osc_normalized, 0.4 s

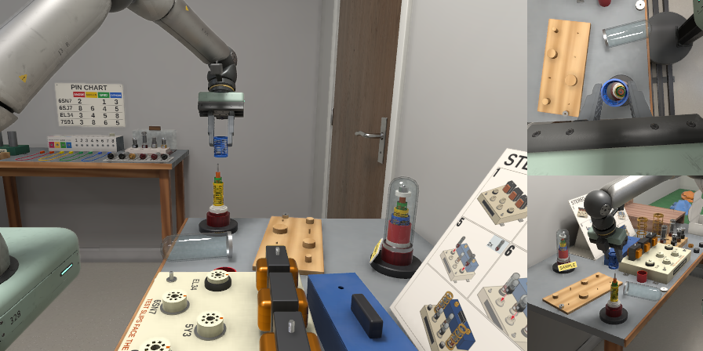R 393 380 1028, 1 -47 -88, -100 -2 -1, 33. Camera 458 -465 1125, 5 98 -21, 100 -4 2

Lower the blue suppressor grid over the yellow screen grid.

[-0.038, 0.006, -0.026, 0.003, 0.006, -0.014, 0.46]
